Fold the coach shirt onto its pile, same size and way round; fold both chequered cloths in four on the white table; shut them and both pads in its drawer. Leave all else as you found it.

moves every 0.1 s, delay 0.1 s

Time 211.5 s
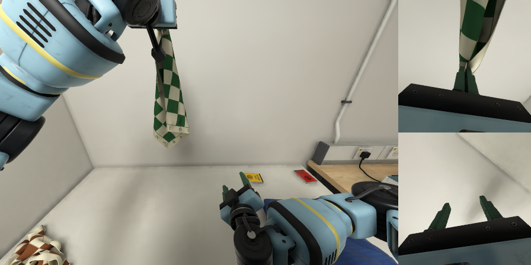C525 R530590338507512599433574496068e602571296 L475472369500499600400499500003e417522297 E500525

R490499504e496508501 L502495498
R496500501502499498500e503522493
Re507530489
Re506531487 L501499500
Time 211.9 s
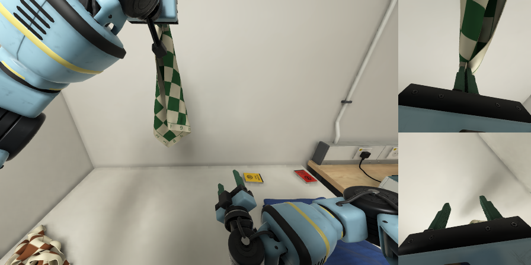C525 R527590340503504600440580499068e600575297 L475471368500499600400499500003e418521297 E500525

Re505532486
R500499500500500501500e503531485
Re501530485
Re500530484
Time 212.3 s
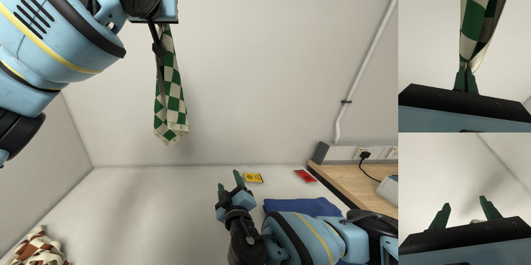C525 R527590340504504600439579499068e601591289 L476471368500499600400499500003e418521297 E500525

Re498530483
Re496530482
R500499500e495529481
Re493528480
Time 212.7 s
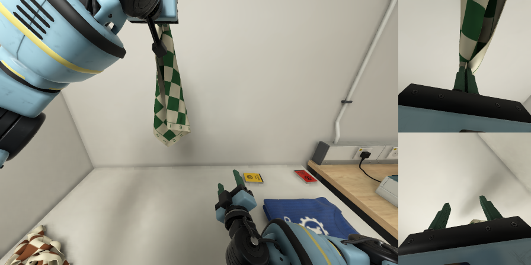C525 R527590340504504600439580499068e600601284 L476471368500499600400499500003e418521297 E500525

R499499500501500500500e491527480
R494500502504498496500e494517488 L501498499
R487498504509496492500 L503494498
R482495507512496490500 L505490497
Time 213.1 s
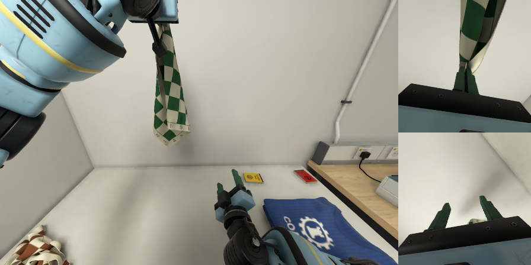C525 R525590341502500600443582501068e597611276 L476470368500499600400499500003e418520297 E500525

R480494510513498491500 L505489496e505490496
R478492512514501492500 L504489496
R476490513514503493500 L505489496
R476489514514505493500 L505489497
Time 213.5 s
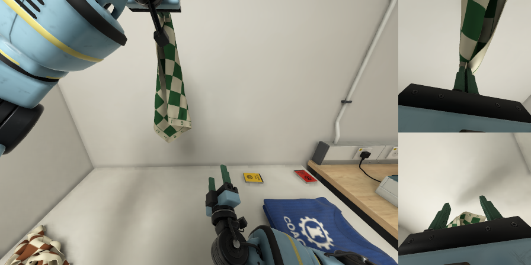C525 R516587345499480598454587517068e593610280 L478465366500499600400499500003e421517295 E500525

R476489514515505493500 L506488496
R476488513515504494500e474494514 L506489496
R476489513515504494500e473492514 L506488496
R476488513515505493500e472491513 L505488496
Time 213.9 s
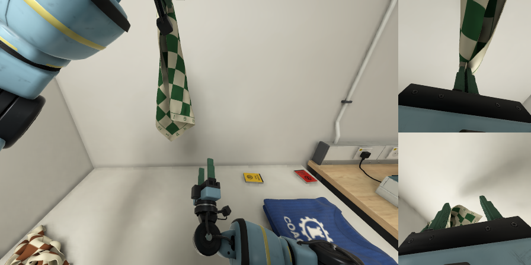C525 R506582351503459591465585539068e581610285 L480461365500499600400499500003e424513294 E500525

R475490513515504493500e471491512 L505488496
R475490513515504494500e471490511 L505489496
R475489513515504494500 L506489496
R475489512514504493500 L506488496
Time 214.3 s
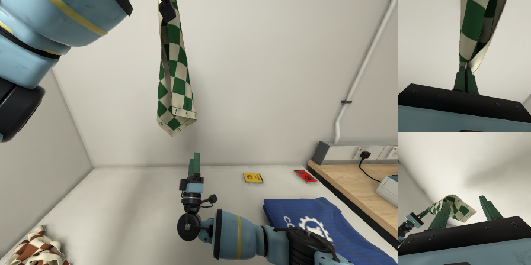C525 R495577357504439579476577560068e568606291 L483456363500499600400499500003e428510292 E500525

R475490512514505493500 L505488496
R475490512514505494500 L505489496
R475491512514504494500 L505488496
R477491511513504494500 L505489496
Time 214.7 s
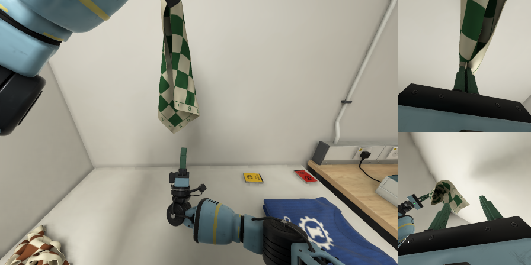C525 R483573363502422562489562578068e548598294 L485450361500499600400499500003e433505290 E500525

R480492509511504494500 L505491497
R485495507508503496500 L503493497
R489496506506502497500 L502495498
R494498503503501498500 L502497499
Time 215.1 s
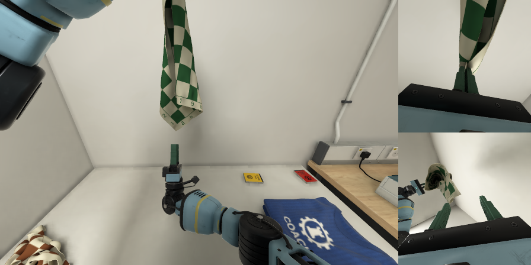C525 R477570366499414552496552586068e536594293 L487447360500499600400499500003e435504289 E500525

R498499501
R501500501500500500500
L500500500
hold
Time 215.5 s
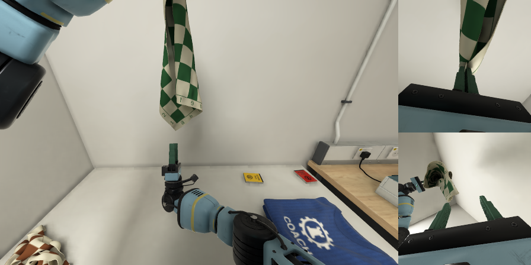C525 R476570366498413550497550587068e532592292 L487447360500499600400499500003e436503288 E500525

hold
hold
hold
R500498500
R500495501
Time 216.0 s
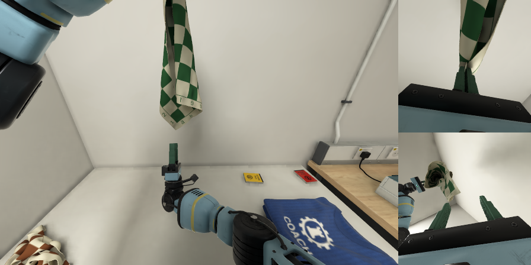C525 R476570366498413550497550587068e532592292 L487447360500499600400499500003e436503288 E500525

R501491502501500500500
R503488503
R503486503502500500500
R503484503502500500500
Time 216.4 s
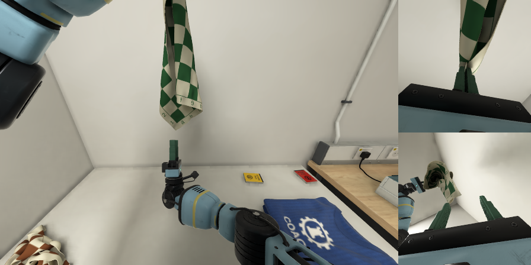C525 R477565367498413549497549587068e534591293 L487447360500499600400499500003e436503288 E500525

R503482504502500500500
R503482504
R503483503502500500500
R503483503
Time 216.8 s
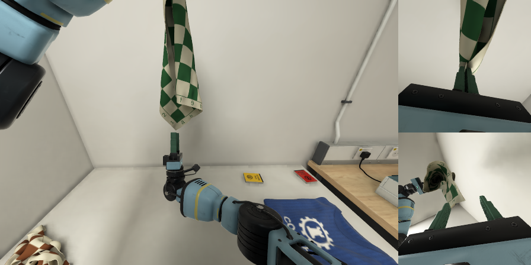C525 R478557369499411546497546589068e536587296 L487447360500499600400499500003e436503288 E500525

R503485504502500500500
R502487503
R501490502501500500500
R501494501
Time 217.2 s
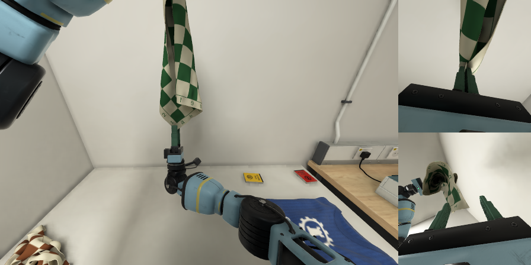C525 R479552370499410544497545590068e537585297 L487447360500499600400499500003e436503288 E500525

R501497501
hold
hold
hold
R500500500500500500460
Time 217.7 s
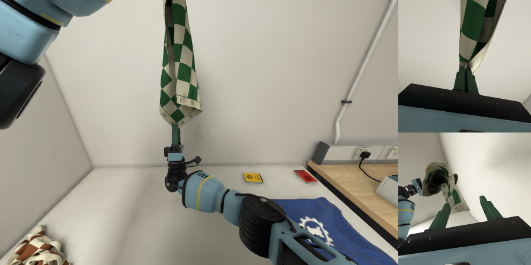C525 R479551371499410544497544590068e537584298 L487447360500499600400499500003e436503288 E500525

R500500500500500500460
R500500500500500500460
R500500499500500500460
R500500499500500500464
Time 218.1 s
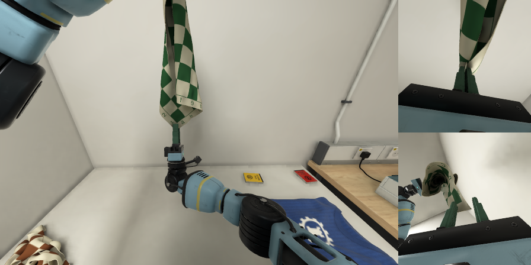C525 R479551371499410544497544590028e537584298 L487447360500499600400499500003e436503288 E500525

R500500500
hold
hold
hold
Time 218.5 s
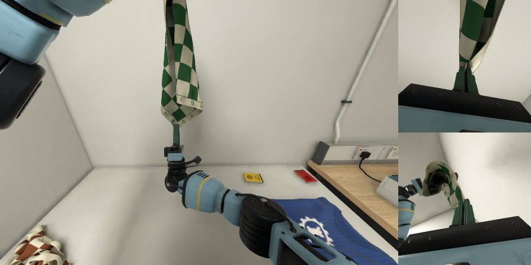C525 R479551371499410544497544590002e537584298 L487447360500499600400499500003e436503288 E500525

hold
hold
hold
hold
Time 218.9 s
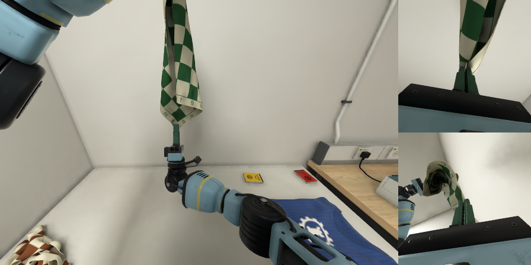C525 R479551371499410544497544590002e537584298 L487447360500499600400499500003e436503288 E500525

hold
hold
hold
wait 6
R502498500499500500500 L496503502
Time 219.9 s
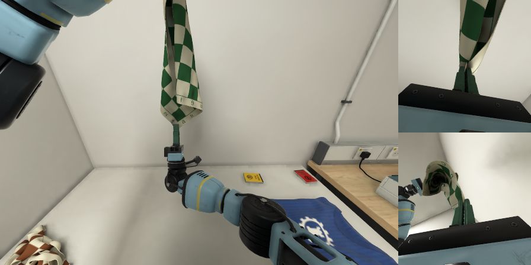C525 R479551371499410544497544590002e537584298 L487447360500499600400499500003e436503288 E500525

R504495500497500500500 L492506503
R507492500494500500500 L487509506
R510490500492500500500e529499508 L483511508
R513487500490500499500 L479514510500499499500
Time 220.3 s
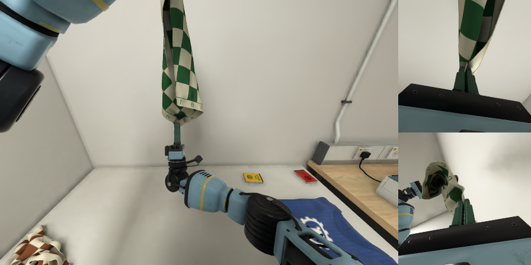C525 R481548371499413548497549587002e543585299 L484449362500499600400499500003e433505290 E500525

R514485499489500499500 L476517511e476512505
R514484499489500499500 L475517511
R514484499488500500500 L474517511
R514486499488500500500 L474519513499499500500
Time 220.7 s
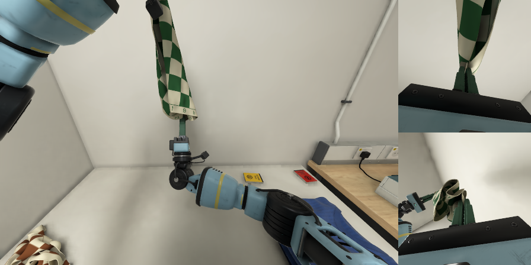C525 R486542371498421561498561579002e556584302 L474455366499499600400500499003e423511292 E500525

R515485499488500499500 L475517513
R515484499488500499500 L475516512
R515484499488500500500 L475518511
R514484498488500500500 L474517511500499500500
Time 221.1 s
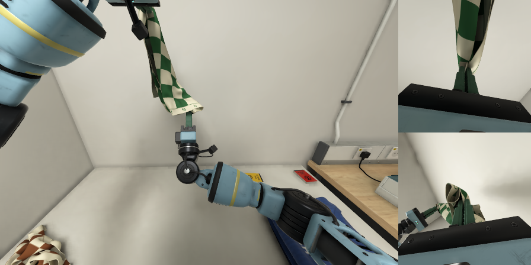C525 R493536370498434575498575566002e565584302 L463463372498500600400500498003e414518294 E500525

R514485498488501499500 L474517512
R515485499488501499500 L475518512
R515485499488500500500 L475518511e479514497
R512483498489500500500 L479519509
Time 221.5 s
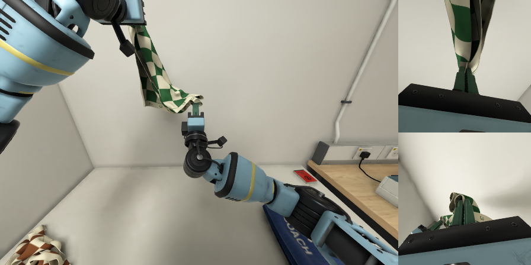C525 R500528369498449586499586551002e571580303 L451471377497500600400500497003e403527294 E500525

R510479498489500499500e505481505 L482522507499499500500
R505475498489500499500e500476506 L489523502
R503471497490500500500e495474506 L494526500499500500500
R501472497490500500500 L496528499498500500500
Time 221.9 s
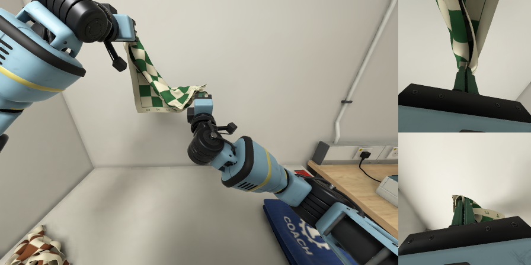C525 R503518368497464593499593536002e572571305 L444481379497500600400500497003e397534293 E500525

R501470497490500499500 L496527499498500500500
R501469497490500499500 L496527499
R501470497490500500500 L496527499499500500500
R501470497490500500500 L496527498498500500500
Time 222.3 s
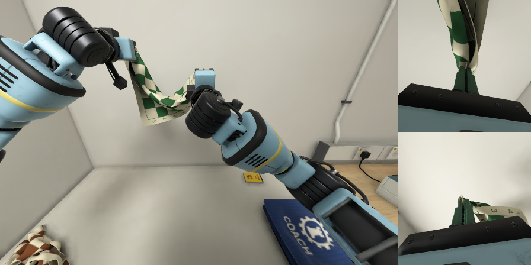C525 R504507367497476597500597524002e569563307 L443491379497502600400500497003e393539292 E500525

R501470497491500499500 L496527498e488512495
R502470497491500499500 L496528498498500500500e488512494
R502471497490500500500 L496528499e490514495
R502468496490501500500 L496526499499500500500e491514494
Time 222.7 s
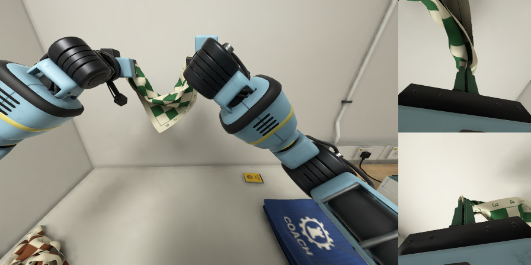C525 R504494366497490599500600510002e563550307 L441503378497505600400500497003e388545290 E500525

R501470497490501500500 L496528499498500500500e491514494
R501470496491500500500 L496527498e491513494
R502472497491500499500 L497527499498500500500
R502473496492500499500 L497524499
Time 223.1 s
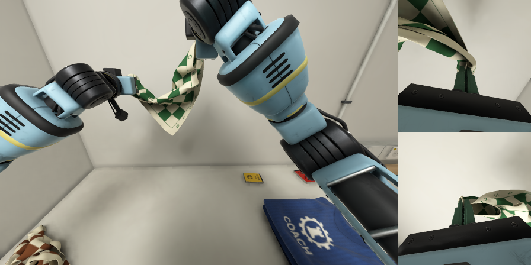C525 R505481365497505600500600495002e558535305 L439515377497507600400500497003e384551287 E500525

R501477497493500500500 L497519499
R501483498495500500500 L498516499499500500500
R501488499496500500500 L499511499
R501494499 L499506500
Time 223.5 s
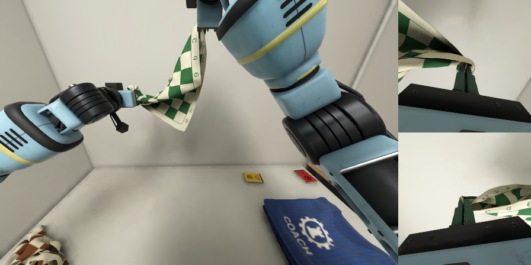C525 R506471364497516599501599484002e552522299 L438524377497509600400500497003e381556285 E500525

hold
R500500500
hold
hold
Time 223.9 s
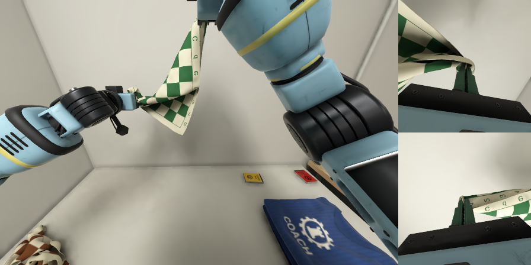C525 R506470363497517598501599483002e552522299 L438525377497509600400500497003e381556285 E500525

hold
hold
L500500500500500500507
hold
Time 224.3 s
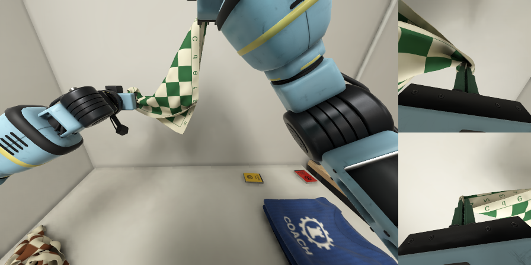C525 R505470363497517599500599483002e552522299 L438525377497509600400500497003e381556285 E500525

hold
hold
hold
hold
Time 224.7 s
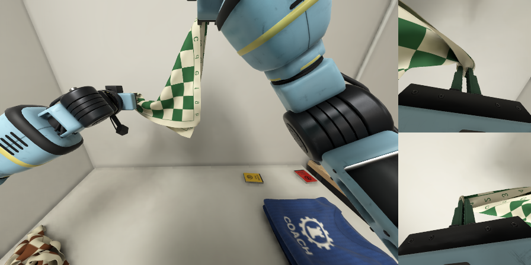C525 R505470363497517599500599483002e552522299 L438525377497509600400500497010e381556285 E500525

hold
hold
hold
hold
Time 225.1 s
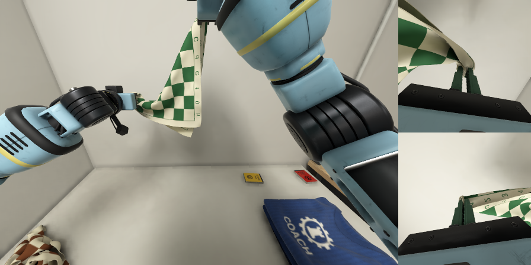C525 R505470363497517599500599483002e552522299 L438525377497509600400500497010e381556285 E500525

hold
hold
hold
hold
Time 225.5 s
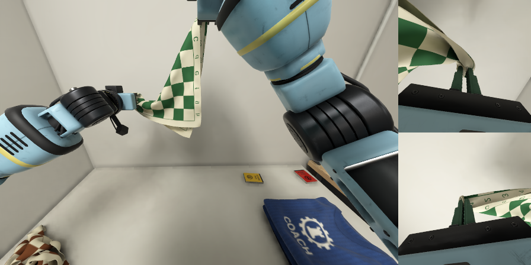C525 R505470363497517599500599483002e552522299 L438525377497509600400500497010e381556285 E500525

hold
hold
hold
hold
